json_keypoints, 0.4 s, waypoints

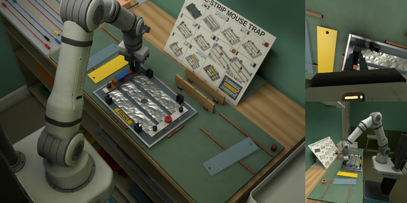R 500 219 63, 0 0 -100, 37 -93 0, 15. Base. Camera -121 -663 1181, 39 49 -78, 77 -63 -1
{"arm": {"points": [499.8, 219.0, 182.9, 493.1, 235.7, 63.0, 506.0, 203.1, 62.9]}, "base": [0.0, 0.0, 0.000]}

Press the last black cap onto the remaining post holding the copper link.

{"arm": {"points": [499.4, 219.3, 179.2, 494.3, 232.0, 59.3, 504.3, 207.0, 59.2]}, "base": [-0.1, 0.0, 0.000]}
